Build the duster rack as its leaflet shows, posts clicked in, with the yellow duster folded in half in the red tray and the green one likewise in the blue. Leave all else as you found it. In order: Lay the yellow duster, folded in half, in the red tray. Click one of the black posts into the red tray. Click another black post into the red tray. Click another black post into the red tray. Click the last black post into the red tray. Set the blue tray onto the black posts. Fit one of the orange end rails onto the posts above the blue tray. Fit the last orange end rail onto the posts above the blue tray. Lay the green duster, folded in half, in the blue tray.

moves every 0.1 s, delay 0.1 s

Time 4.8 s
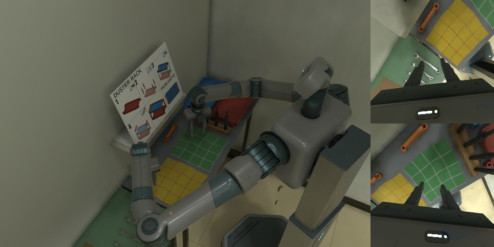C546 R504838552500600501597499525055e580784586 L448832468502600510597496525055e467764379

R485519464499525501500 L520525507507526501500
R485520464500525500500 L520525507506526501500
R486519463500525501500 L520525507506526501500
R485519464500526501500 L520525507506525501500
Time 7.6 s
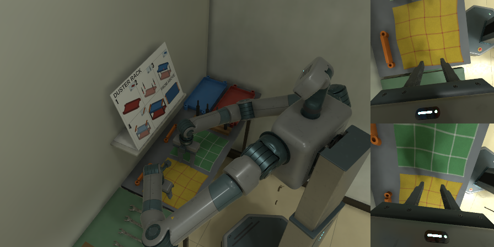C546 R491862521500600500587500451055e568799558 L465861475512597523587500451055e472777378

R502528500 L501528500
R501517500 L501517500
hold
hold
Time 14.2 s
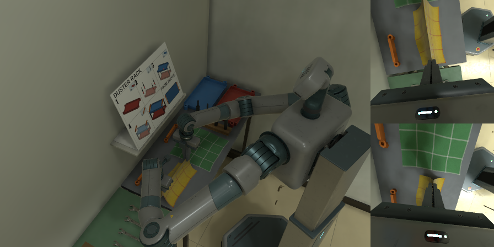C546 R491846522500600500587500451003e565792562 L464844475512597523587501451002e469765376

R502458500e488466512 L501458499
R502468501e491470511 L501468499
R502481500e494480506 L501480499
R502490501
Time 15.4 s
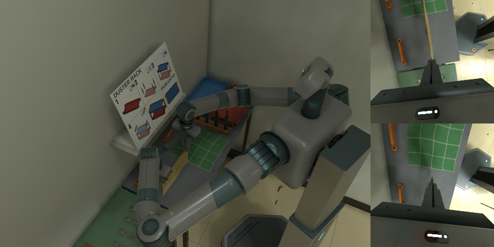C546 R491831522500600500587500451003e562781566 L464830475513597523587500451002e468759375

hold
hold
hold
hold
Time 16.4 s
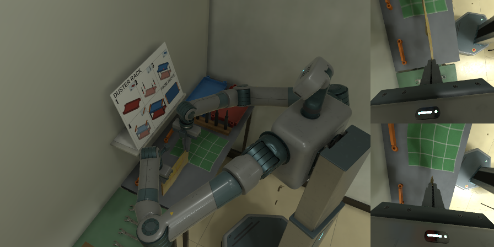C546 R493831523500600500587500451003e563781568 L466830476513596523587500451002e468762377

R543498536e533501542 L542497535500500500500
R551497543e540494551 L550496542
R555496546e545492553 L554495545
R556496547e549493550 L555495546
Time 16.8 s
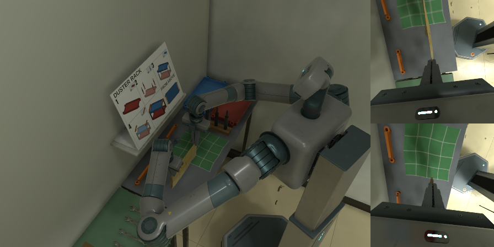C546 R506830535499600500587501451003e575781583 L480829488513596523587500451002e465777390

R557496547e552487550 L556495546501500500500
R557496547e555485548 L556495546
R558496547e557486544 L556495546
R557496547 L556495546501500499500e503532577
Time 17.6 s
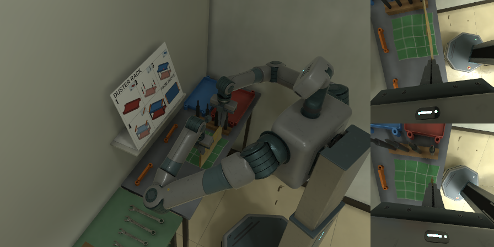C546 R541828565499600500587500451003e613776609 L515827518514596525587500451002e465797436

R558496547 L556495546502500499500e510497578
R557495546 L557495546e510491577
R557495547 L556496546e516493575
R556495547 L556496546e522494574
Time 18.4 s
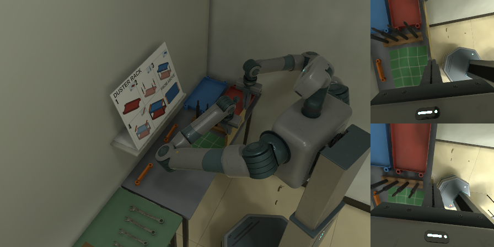C546 R575826596499600499587500451003e658768617 L549825549515595527587500451002e476792484

R543500557 L543500556
R537501561 L537501560502500499500
R532503564 L531503563
R525504566 L524505565
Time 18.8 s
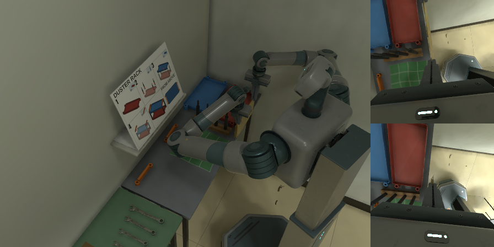C546 R588827615499600499587500451003e673764615 L562825568516595528587500451002e488791501

R519505568 L517506568502500499500
R513507569 L511508569
R508508569 L505509569
R502508566e482499505 L500510566
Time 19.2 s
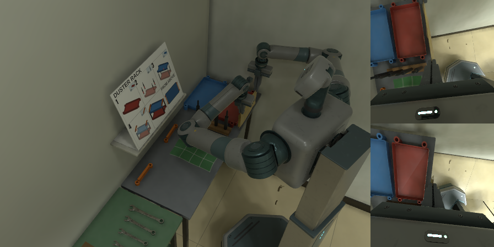C546 R593829637499600498587500451003e675763614 L567828590516595528587500451002e499788512

R499508561 L496509562
R497507550 L495508550502500500500
R498505537 L495506537
R498502522 L496503522
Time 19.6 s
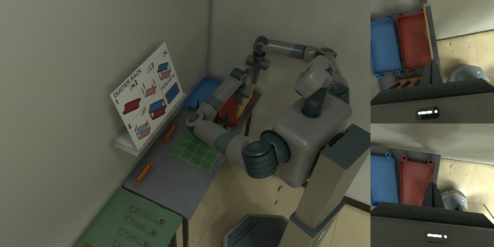C546 R592832655500600498587499451003e668763616 L566830608517594529587500450002e507784519

hold
hold
hold
hold
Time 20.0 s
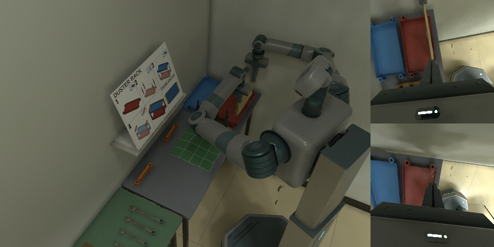C546 R592832657499600499587500451003e667763616 L566831611516594530587501451002e509783520

hold
hold
hold
hold
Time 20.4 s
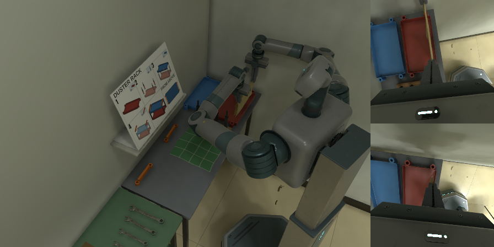C546 R592833658499600499587500451003e667763616 L565831611517594530587500451002e509783520

R502508498 L500509497
R502519497 L501520497
R500530498 L499531498
R496535501 L495535500
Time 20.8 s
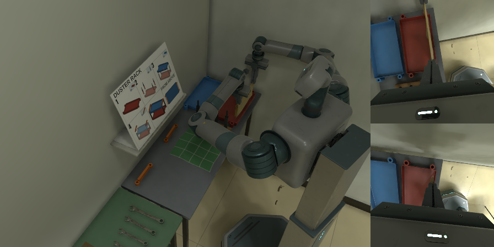C546 R592837657499600499587500451003e667765616 L565836611517594530587500451002e509786519

R489534505 L488535504
R482531509 L481531508
R477528512 L476528511
R475526513 L474526512
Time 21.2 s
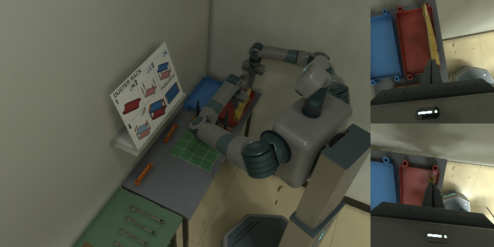C546 R587848660500600499587500451003e660770616 L561846613517594530587500451002e510790518

R475525514 L473526513
R475525514 L473526513
R475525514e455509499 L473526513
R474525514e453509497 L473526513
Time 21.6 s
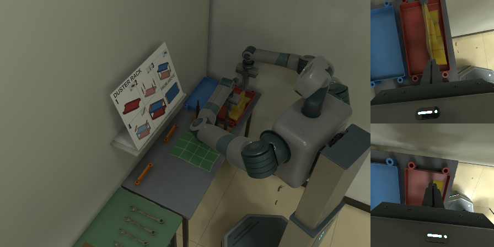C546 R579857664500600498587500451003e648774615 L553855618517594530587500451002e511791518

R474524514 L473525513
R474523513 L474525513
R478521511 L476522511
R482517509 L480518509
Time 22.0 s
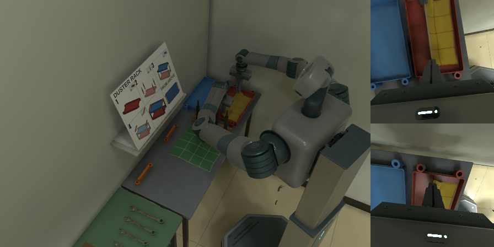C546 R571865669499600498587500451003e633777614 L545863622517594529587500450002e515791519

R489511506 L487511505
hold
R498501500
L499500498
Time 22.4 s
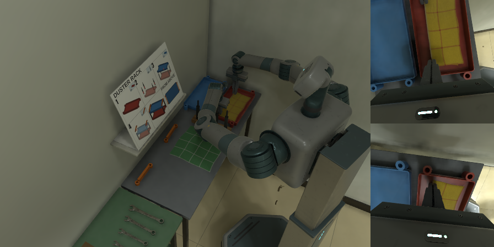C546 R568868671500600499587500451003e627778612 L541866624517594530587500451002e516791520

hold
hold
R501499498500500500517 L499499498500500500518
hold
hold
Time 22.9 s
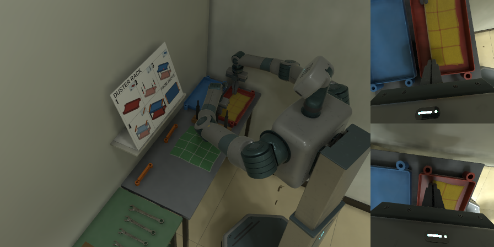C546 R568868671500600499587500451020e626778612 L541867624517594530587500451020e516791520

hold
R499496498 L500496499
R497492500 L498492500
R494486502 L495487502
R492480503 L493481503
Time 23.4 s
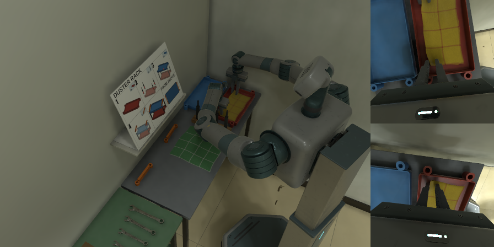C546 R568867671499600499587500451020e626777612 L541866624517594530587500451020e516790520

R492474501 L492475502
R494469499 L493469500500499500500
R495465490501496500500 L493460496500497500500e483484500
R493461476503491500500 L490451490501494500500e473483495
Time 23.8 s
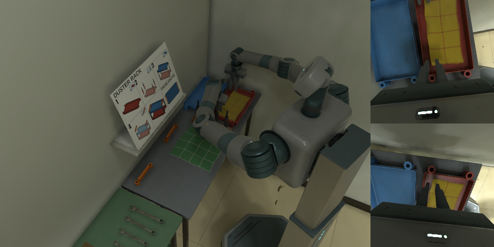C546 R565860672499600499587500451020e626774614 L538858625517594530587500451020e512787521

R491460461504486500500 L486442484501490500500
R489462448505481500500 L481436477502487500500
R488465440506478500500e530490506 L479434473502484500500
R487468436506476500500 L476433471502483501500
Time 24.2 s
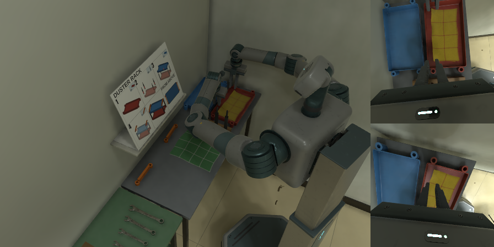C546 R562848661499600504594502465020e638770616 L534840621513594533592501461020e500782516

R486468435506476500500 L475435469502482501500
R486469434505476500500 L472436467502481501500
R486469434505476500500 L469442462502479500500
R485469435505475500500 L464449456503478500500
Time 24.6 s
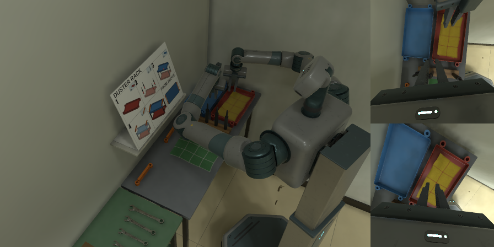C546 R558838641497599511599504491020e644767617 L526820611505593537598503480020e488777509

R485469434505475500500e493490503 L459461450503477500500e464492468
R485469434506475500500 L455475445503476501500
R484472433506475500500 L453489442502477501500
R484476433506475499500 L453503441502478501500
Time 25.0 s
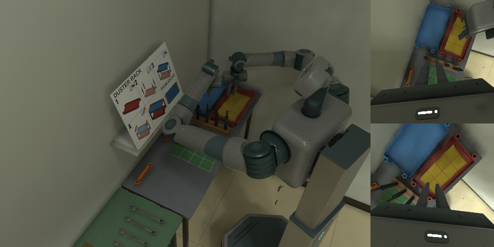C546 R554828621493598516598504518020e642764618 L513808596494591541600504505020e477776497

R484483433505476499500 L453514441502479500500
R485489436505477499500 L453523442502480500500
R487493443505480500500 L454527443502481500500
R490497454504484500500 L455529443502481501500
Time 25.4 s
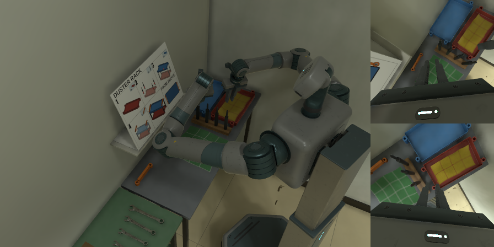C546 R549823600489597521590501543020e634764617 L499812578485590541596504528020e468783480

R493499467502489500500e482500497 L456529443502481501500e483518440
R496500481501494500500 L456529443502482501500
L456529444502482501500
L456529444502482501500
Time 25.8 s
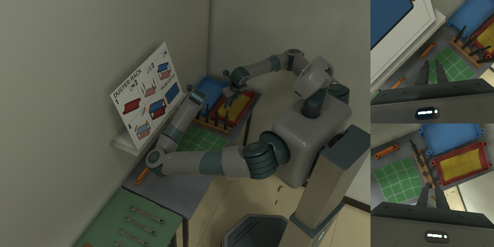C546 R546823590486597522584500554020e629764617 L484822560476589539588503547020e463788459

L456529444502482501500
L456528443502481501500
L456528443502481501500e497504439
L457528443502482501500
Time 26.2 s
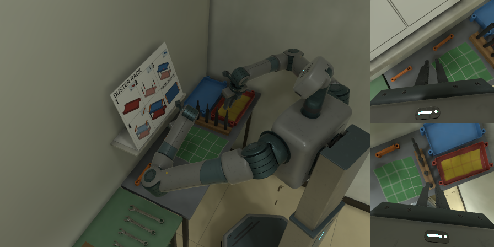C546 R546823590486597522584500554020e629764617 L470831543468588536577503564020e462792439

L457528443502482501500
L457528443502482501500
L458528444502482501500
L460527446502483501500
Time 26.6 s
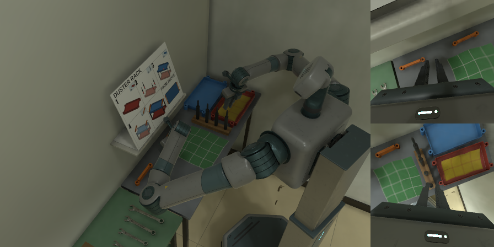C546 R546823590486597522584500554020e629764617 L456840525460587530563501578020e463791420

L464523452502485501500e504492459
L472518462501488501500
L480512474501491501500
L490506485
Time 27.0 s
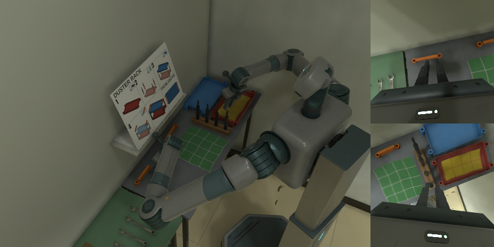C546 R546823590486597522584500554020e629764617 L445848510455586525549500587020e464789408

hold
hold
L501499500
hold
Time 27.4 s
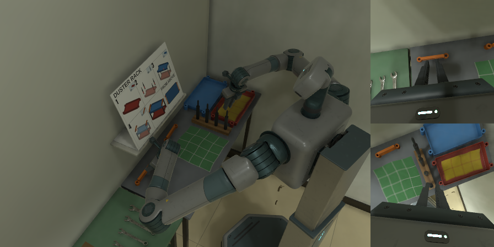C546 R546823590486597522584500554020e629764617 L443849507454586524547500589020e464789407

hold
R502511499500500500520
R502525499
R502544499
R501556500
R502561500
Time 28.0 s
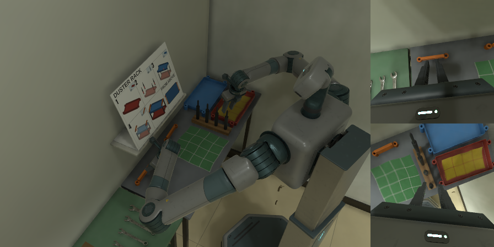C546 R546832590486597522584500554040e630771615 L443849507454585524547500588020e464789407

R502558500e505529491
R502548499
R502536499
R501522499
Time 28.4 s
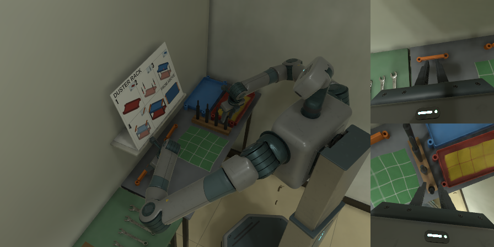C546 R546849590486597522584500554040e632779612 L443849507454586524547500588020e464789407

R501511500
hold
hold
hold
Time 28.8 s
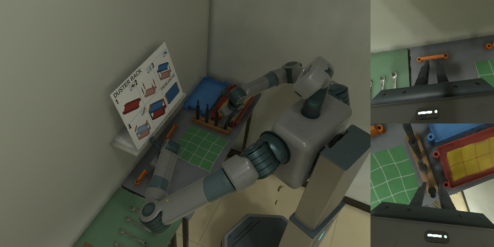C546 R546854590486597522584500554040e632781612 L443849507454585524547500588020e464789407

R501499500500500500460
hold
hold
hold
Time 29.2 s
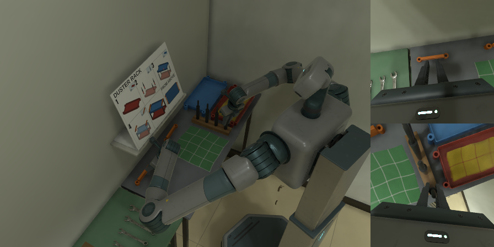C546 R546854590486597522584500554019e632781612 L443849507454586524547500588020e464789407

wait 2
R501488499
R501476500
R503461505500501500500
R505455513500502500500
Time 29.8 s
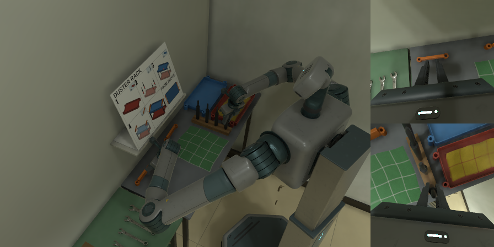C546 R546848590486597522584500554019e632778613 L443849507454586524547500588020e464789407

R510463531500506500500e514475510
R514477549500510500500e522479509
R518490563500513500500e528485507
R519496569500514500500e527489505
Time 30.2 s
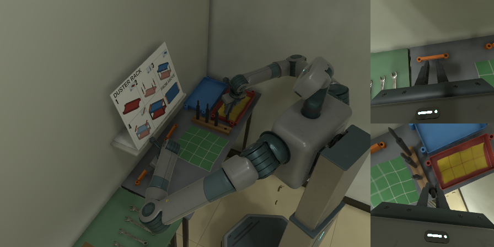C546 R550839603488597523589500546019e638771616 L443849507454585524547500588020e464789407

R520499571500514500500e525490504
R520499572501514500500e522491503
R519499572501514501500e518490503
R520499572501514501500
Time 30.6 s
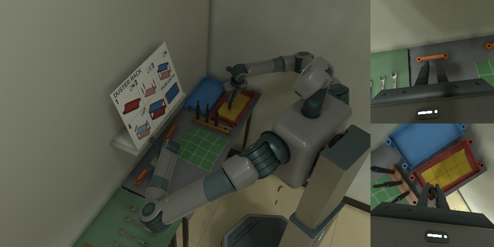C546 R555839625492597524595500532019e645768617 L443849507454585524547500588020e464789407

R520499571501514500500
R520499571501514500500
R520500571501514500500
R520500571501514500500
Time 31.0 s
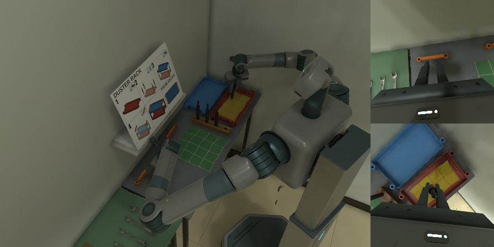C546 R561839648496597525599500517019e648766618 L443849508454585524547500588020e464789407

R520499571501514500500
R519499570501514500500
R518499567501513500500e477495501
R517499562501512500500e475494500
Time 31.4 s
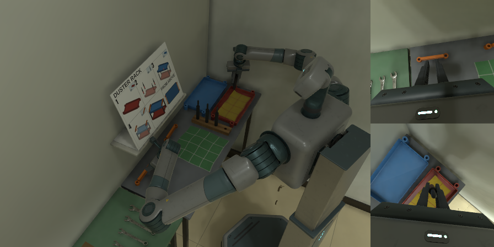C546 R567840671500597525600500502019e644765618 L443849508454585524547500588020e464789407

R514499550502510500500
R511499537501508500500
R507499522
R503498510501502500500
